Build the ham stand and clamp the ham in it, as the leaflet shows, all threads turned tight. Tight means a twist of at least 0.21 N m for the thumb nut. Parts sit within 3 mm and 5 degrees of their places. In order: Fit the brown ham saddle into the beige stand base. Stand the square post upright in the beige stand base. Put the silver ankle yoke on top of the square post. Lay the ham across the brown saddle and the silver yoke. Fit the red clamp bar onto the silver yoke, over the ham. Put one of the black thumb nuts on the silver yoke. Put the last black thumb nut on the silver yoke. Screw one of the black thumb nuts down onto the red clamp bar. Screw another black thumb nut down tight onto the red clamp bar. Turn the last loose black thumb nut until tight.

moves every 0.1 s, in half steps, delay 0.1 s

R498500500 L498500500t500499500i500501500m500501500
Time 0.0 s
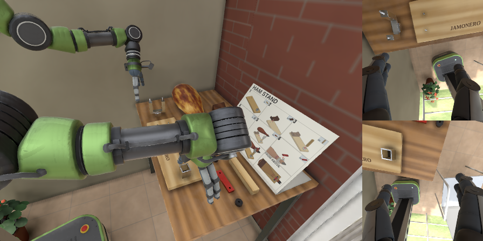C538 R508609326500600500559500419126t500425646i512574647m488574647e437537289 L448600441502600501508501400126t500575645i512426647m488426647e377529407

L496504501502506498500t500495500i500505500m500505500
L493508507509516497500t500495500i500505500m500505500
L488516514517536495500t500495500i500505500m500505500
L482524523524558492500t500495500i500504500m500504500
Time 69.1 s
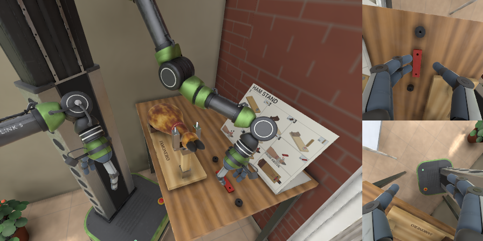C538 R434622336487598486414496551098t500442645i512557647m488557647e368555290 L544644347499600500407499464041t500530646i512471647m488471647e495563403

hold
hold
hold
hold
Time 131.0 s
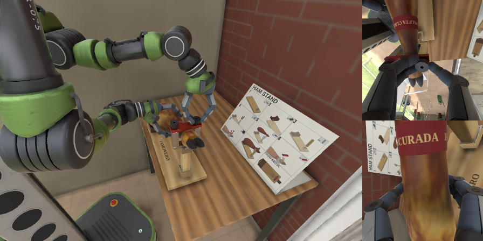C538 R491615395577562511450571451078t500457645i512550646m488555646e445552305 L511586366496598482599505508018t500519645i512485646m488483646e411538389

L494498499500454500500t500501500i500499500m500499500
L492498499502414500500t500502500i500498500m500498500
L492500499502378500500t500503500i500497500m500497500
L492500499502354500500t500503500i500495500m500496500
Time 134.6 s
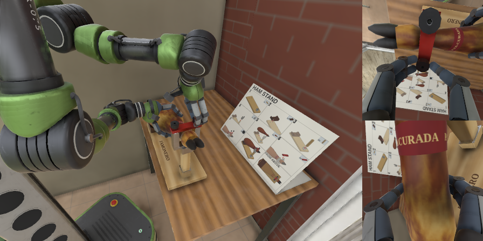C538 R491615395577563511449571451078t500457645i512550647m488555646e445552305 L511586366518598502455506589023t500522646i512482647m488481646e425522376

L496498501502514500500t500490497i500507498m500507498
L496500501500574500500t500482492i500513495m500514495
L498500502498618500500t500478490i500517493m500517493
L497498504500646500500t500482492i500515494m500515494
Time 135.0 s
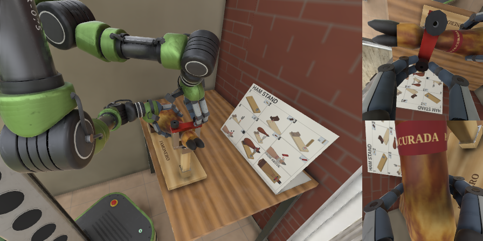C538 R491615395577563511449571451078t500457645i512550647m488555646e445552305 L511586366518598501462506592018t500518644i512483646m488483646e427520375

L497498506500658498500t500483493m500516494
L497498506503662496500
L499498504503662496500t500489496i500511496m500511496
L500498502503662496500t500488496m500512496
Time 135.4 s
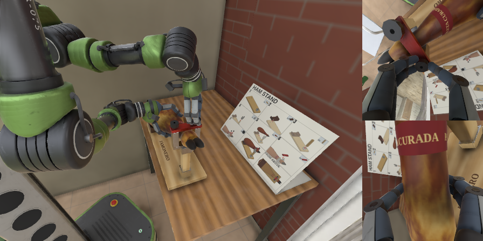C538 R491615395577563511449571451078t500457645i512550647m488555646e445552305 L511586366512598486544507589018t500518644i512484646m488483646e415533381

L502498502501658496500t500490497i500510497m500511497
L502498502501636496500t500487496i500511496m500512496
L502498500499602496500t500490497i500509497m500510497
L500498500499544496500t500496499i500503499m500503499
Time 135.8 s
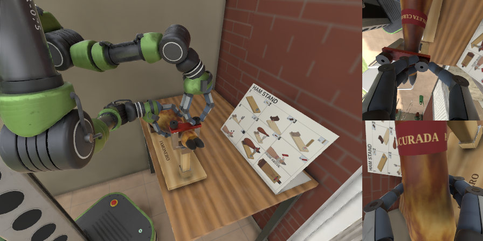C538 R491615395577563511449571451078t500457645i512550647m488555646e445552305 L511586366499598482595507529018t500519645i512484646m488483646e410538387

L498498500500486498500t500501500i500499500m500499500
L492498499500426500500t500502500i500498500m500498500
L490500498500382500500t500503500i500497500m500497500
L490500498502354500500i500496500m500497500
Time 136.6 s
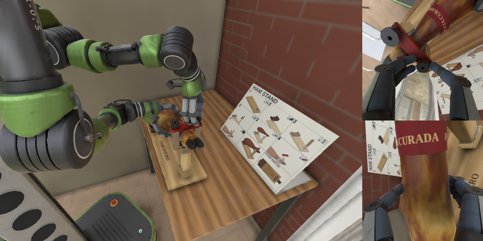C538 R491615395577563511449571451078t500457645i512550647m488555646e445552305 L511586366513598488535507593028t500524645i512479646m488478647e413535382

L495498495504342501500t500497500i500504500m500505499
L494496497504364501500t500496500
L494496499504398501500m500505500
L494496501504456501500t500501500i500501500m500500501
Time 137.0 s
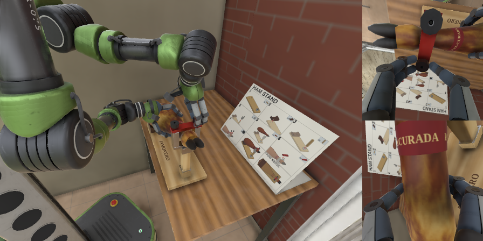C538 R491615395577563511449571451078t500457645i512550647m488555646e445552305 L511586366518598502455506589023t500521645i512481646m488481646e425522376

L496498501502514500500t500492497i500506498m500506498
L496500501500574500500t500487495i500510496m500510496
R494490497500502502500 L498500502498618500500t500491497i500507498m500508497
L497500504498646500500t500491497i500508497m500508497
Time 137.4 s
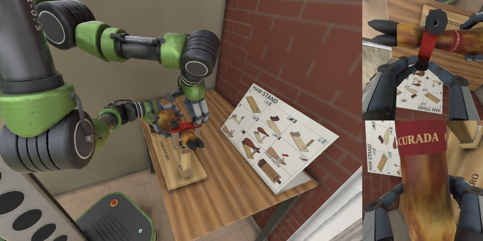C538 R491615395577563511449571451078t500457645i512550647m488555646e445552305 L511586366518598501462505592018t500518644i512483646m488483646e427520375

L497498506500658498500t500489496i500509497m500510497
R494492497 L497498506503662496500t500487495i500511496m500512496
L499498504503662496500t500485494i500513495m500513495
L500498502501662496500t500483493i500514494m500515494
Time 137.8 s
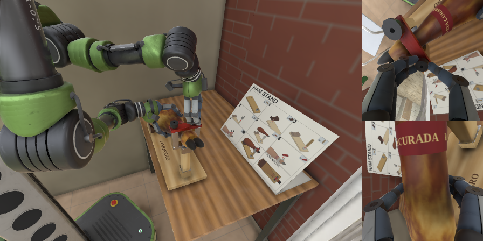C538 R491615395577563511449571451078t500457645i512550647m488555646e445552305 L511586366512598486544507589017t500517644i512484646m488483646e415533381

L502498502501658496500
L502498500501636496500t500482493i500515494m500516494
L504498501499606494500t500483493
L502498498499566496500
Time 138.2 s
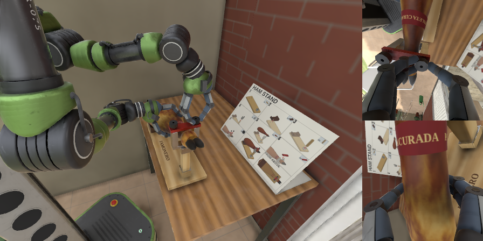C538 R491615395577563511449571451078t500457645i512550647m488555646e445552305 L511586366499598482595507529016t500517644i512484645m488483646e410538387

hold
hold
Lt500484494i500514495m500515494
hold
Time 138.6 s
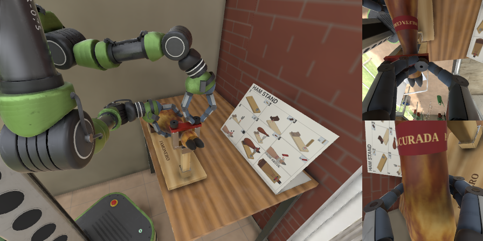C538 R491615395577563511449571451078t500457645i512550647m488555646e445552305 L511586366496598482599505509016t500517644i512484645m488483646e411538389

hold
L496498499500478500500t500488495i500511496m500511496
L494498499500452500500t500496499i500504499m500504499
L492498499500412500500t500501500i500499500m500499500
L490500498500378500500t500502500i500498500m500498500
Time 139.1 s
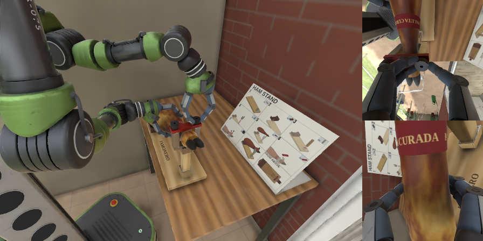C538 R491615395577563511449571451078t500457645i512550647m488555646e445552305 L511586366498598482597506522018t500518644i512483646m488482646e411538389

L492500499502354500500t500503500i500497500m500497500
L492500497502342500500i500497500
L494500497504338499500t500502500i500497500m500498500
L494500497504336499500
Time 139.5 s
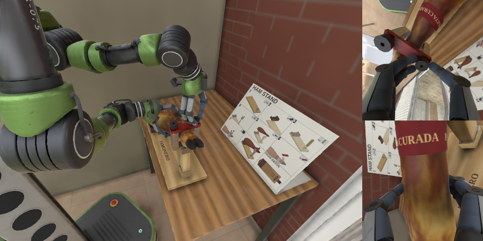C538 R491615395577563511449571451078t500457645i512550647m488555646e445552305 L511586366510598485555507583025t500521644i512480646m488479647e411537384

L496498497504336499500i500498500m500498500
L494498497504340501500t500498501i500503501m500504500
L494496497504364501500m500505500
L494496499504398503500t500497501i500504500
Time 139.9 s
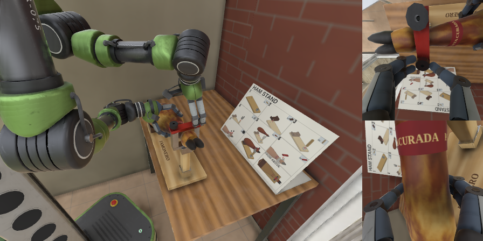C538 R491615395577563511449571451078t500457645i512550647m488555646e445552305 L511586366518598499471507595025t500522645i512480647m488480647e422526377

L494496501504456501500t500497499i500503499m500503499
L496498501502514500500t500488495i500510496m500509496
L496500501500574500500t500480491i500516494m500515494
L498498502498618500500
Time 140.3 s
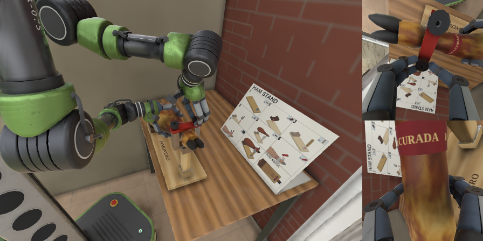C538 R491615395577563511449571451078t500457645i512550647m488555646e445552305 L511586366517598504450505586018t500519644i512483646m488484646e429517375

L497498504500646500500t500482492i500516494m500514495
L497498506500658498500
L497498506503662496500t500483493
L499498504501662496500
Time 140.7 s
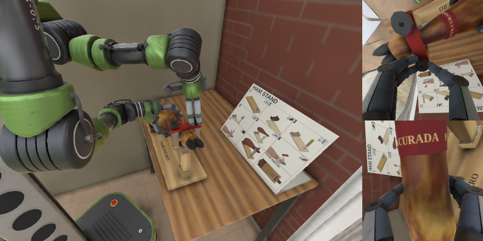C538 R491615395577563511449571451078t500457645i512550647m488555646e445552305 L511586366514598489524507597017t500517644i512483646m488484646e418531379

L500498502501662496500
L502498502501658496500
L502496500501636494500
L502496500501602494500t500487495i500512496m500511496
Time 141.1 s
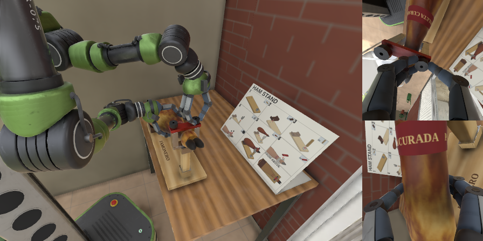C538 R491615395577563511449571451078t500457645i512550647m488555646e445552305 L511586366501598482589507544017t500517644i512483646m488484646e410538386

L500498500501544496500t500496499i500504499m500504499
L498498500500486498500t500501500i500499500m500499500
L494498499500426500500t500502500i500498500m500498500
L492500499500382500500t500503500i500497500m500497500
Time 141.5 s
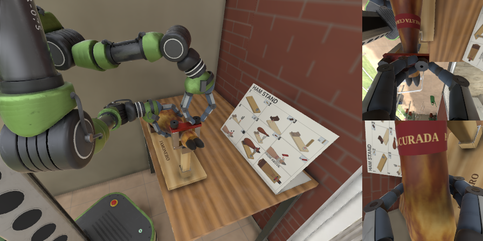C538 R491615395577563511449571451078t500457645i512550647m488555646e445552305 L511586366499598482597505523020t500519644i512481646m488482646e410538388

L492500497500354500500
L492500497502342498500m500498500
L494498497502338498500
L494498497504336499500
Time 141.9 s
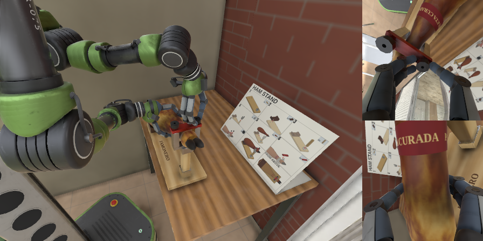C538 R491615395577563511449571451078t500457645i512550647m488555646e445552305 L511586366510598485555507583025t500522644i512479646m488480646e411537384

L496498497504336499500
L497498495504342501500t500499501i500504500m500503500
L494496497504364501500t500498501m500504500
L494496499504398501500t500497501
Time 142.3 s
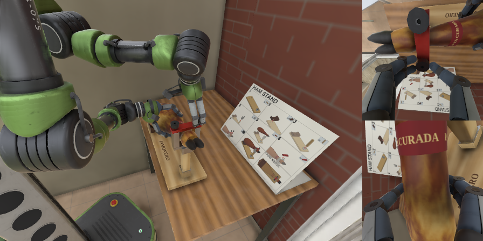C538 R491615395577563511449571451078t500457645i512550647m488555646e445552305 L511586366518598499471506595024t500522645i512481646m488481646e422526377

L494498501502456500500t500501500i500501500m500499500
L496498501500514500500t500491497i500507498m500506498
L496500501500574500500t500482492i500513495m500513495
L498500502500618500500t500479490i500516493m500517493
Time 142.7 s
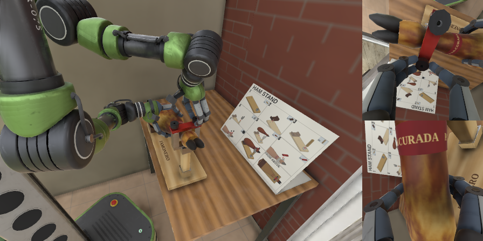C538 R491615395577563511449571451078t500457645i512550647m488555646e445552305 L511586366517598504450505586020t500520645i512483646m488483646e429517375

L497500504500646498500t500481492m500515494
L497498506500658498500i500517493m500516494
L497498506502662498500t500481492i500518493m500517494
L497498504503662496500
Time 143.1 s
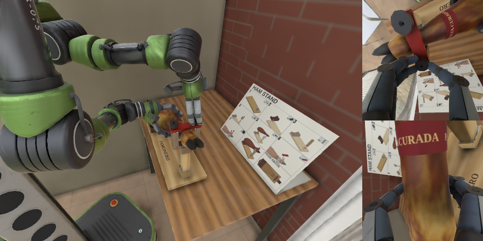C538 R491615395577563511449571451078t500457645i512550647m488555646e445552305 L511586366515598489523507597018t500518644i512483646m488484646e418531379

L500498502503662496500
L502498502501658496500
L502498500501636496500
L502498500499602496500t500486495i500514496m500512496
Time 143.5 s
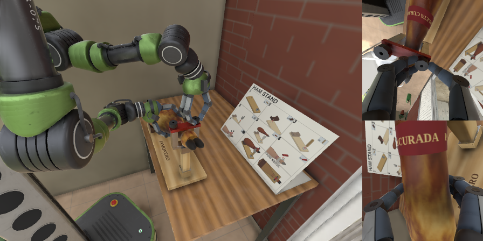C538 R491615395577563511449571451078t500457645i512550647m488555646e445552305 L511586366501598482589507544017t500518644i512483646m488484646e410538386

L500498500499544496500t500495499i500505499m500504499
L498498500498486498500t500501500i500499500m500499500
L494498499500426500500t500502500i500498500m500498500
L492500499500382500500t500503499i500497499m500497499
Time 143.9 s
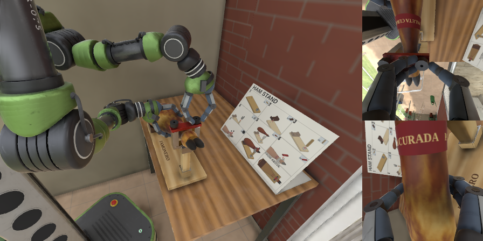C538 R491615395577563511449571451078t500457645i512550647m488555646e445552305 L511586366498598482597506523021t500520645i512482647m488482646e410538389

L492500497502354500500
L492500497502342498500i500498500
L494498497504338499500m500499500
L496498497504338499500i500498500m500498500
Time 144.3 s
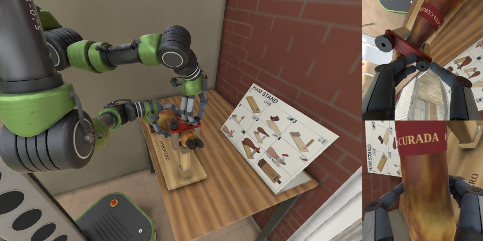C538 R491615395577563511449571451078t500457645i512550647m488555646e445552305 L511586366510598485554507584026t500523644i512479646m488480646e411537384

L497498495504336499500t500500501i500498500m500497501
L495498495504342499500t500500502i500504500m500502501
L494496497504364501500t500499502i500504501
L494496499504398501500t500497501i500504500m500504500
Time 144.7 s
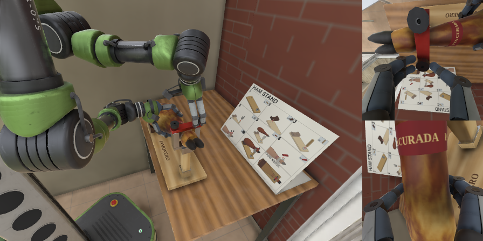C538 R491615395577563511449571451078t500457645i512550647m488555646e445552305 L511586366518598499471506595027t500523645i512480646m488479646e422526377

L494496501502456500500t500495500i500503500m500503500
L496498501502514500500t500496499i500503499m500503499
L496500501500574500500t500490496i500508497m500509497
L498500502500618500500t500487494i500510496m500511496
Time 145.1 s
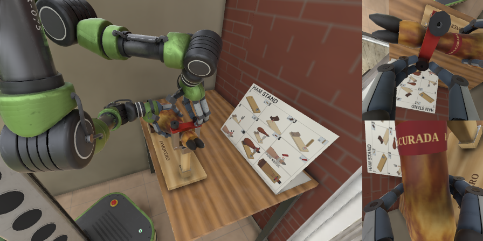C538 R491615395577563511449571451078t500457645i512550647m488555646e445552305 L511586366518598504450505586020t500520645i512483646m488481646e429518375

L497500504500646500500t500489496i500509497
L497498506500658498500t500489496i500510497m500511496
L497498506502662498500t500487495i500512496m500513496
L497498504503662496500t500485494i500513496m500514495
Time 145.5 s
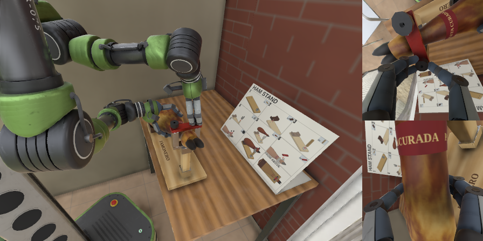C538 R491615395577563511449571451078t500457645i512550647m488555646e445552305 L511586366514598489523507597017t500518644i512484646m488482646e418531379

L500498502501662496500m500514495
L502498502501658496500
L502498500501636496500t500486495i500512496
L504498501499604496500t500487495i500511496m500512496
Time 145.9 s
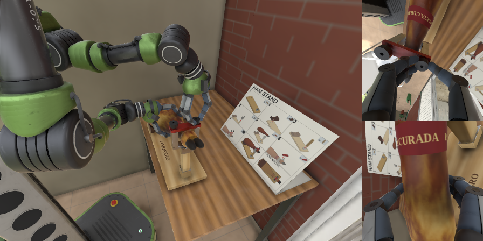C538 R491615395577563511449571451078t500457645i512550647m488555646e445552305 L511586366501598482589507544017t500518644i512485646m488483646e410538386

L502498500499564496500
L500498498499534496500t500490497i500508497m500510497
Lt500493498i500506498m500508498
hold
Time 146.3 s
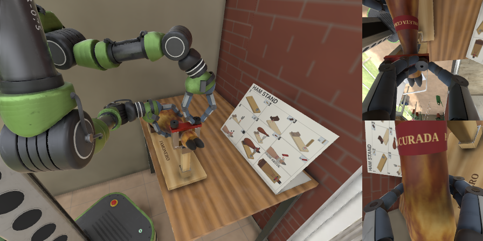C538 R491615395577563511449571451078t500457645i512550647m488555646e445552305 L512586366496598482599505509017t500518645i512484646m488483646e411538389

hold
L496498499500500500500i500505498m500507497
L496498499500496500500t500495498i500504498m500505498
L496498499500478500500t500498500i500501500m500502500
L494500499500452500500t500501500i500499500m500499500
